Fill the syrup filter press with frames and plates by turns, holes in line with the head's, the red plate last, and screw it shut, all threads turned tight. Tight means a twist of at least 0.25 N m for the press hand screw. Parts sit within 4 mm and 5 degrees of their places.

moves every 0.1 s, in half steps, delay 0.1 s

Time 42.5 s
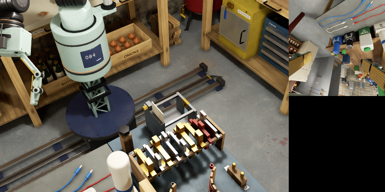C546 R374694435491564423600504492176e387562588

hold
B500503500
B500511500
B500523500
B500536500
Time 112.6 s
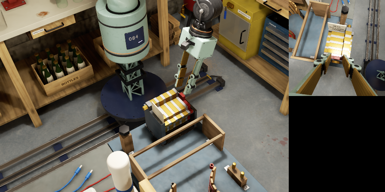C546 R520751505474595482442500582045e500587592

R405488439512458494500
R404496440512458494500
R409502441512458494500
R406506442512458494500
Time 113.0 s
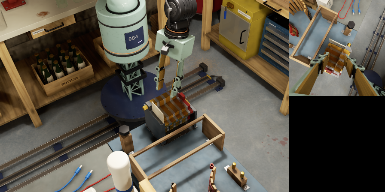C546 R501746493484597484422497562059e484585589

R406502442512458494500
R406504442512456494500
R405504439509456495500
R401510441509456495500
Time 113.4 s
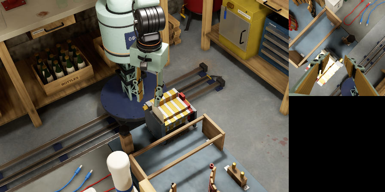C546 R482747482493599491407496535059e470588580

R403530439511456496500
R410560442511458496500
R436598458508470496500
R464614478501484498500
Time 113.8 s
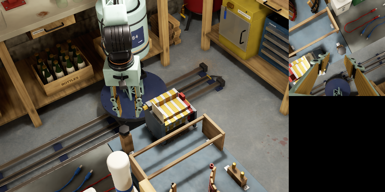C546 R465750471498600497400499508059e457598566

R488604493
R498572499496498502500
R502534501
R502512501
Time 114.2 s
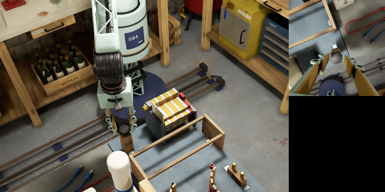C546 R458772467501600501400501497059e453610555

hold
R502498501499500502500
hold
hold
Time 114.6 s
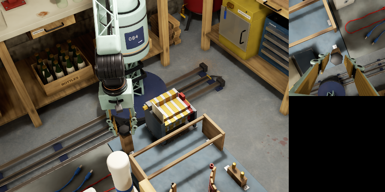C546 R458774467500600500400500497059e454610555

R500502500500500500472
hold
hold
hold
